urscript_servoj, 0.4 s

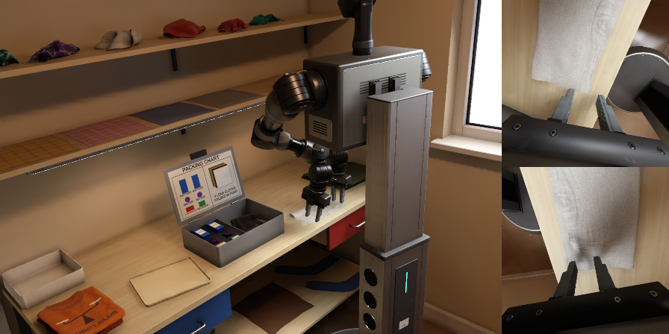R joints 64 21 -123 90 -47 -24 50, 395 -190 808, 0 0 -100, 96 29 0, 30. L joints 57 -8 -123 87 -67 -42 117, 318 10 818, 19 6 -98, -94 -29 -20, 40. Torso joints 932. Base. Camera -1103 1082 1746, 81 -46 -36, -51 -86 -7
servoj([1.1236, 0.3684, -2.1545, 1.5711, -0.8144, -0.4161, 0.8667]) # right
rq_move(185) # right
servoj([0.9939, -0.1389, -2.1431, 1.5216, -1.1722, -0.7311, 2.0495]) # left
rq_move(163) # left
set_torso([0.932])
set_base([0.000, 0.000, 0.0000])

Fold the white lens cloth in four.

servoj([1.1869, 0.3736, -2.1689, 1.6431, -0.8439, -0.4052, 0.7559]) # right
rq_move(158) # right
servoj([1.1003, -0.1103, -2.1079, 1.7161, -1.2807, -0.6782, 2.1896]) # left
rq_move(145) # left
set_torso([0.933])
set_base([0.000, 0.000, -0.0003])
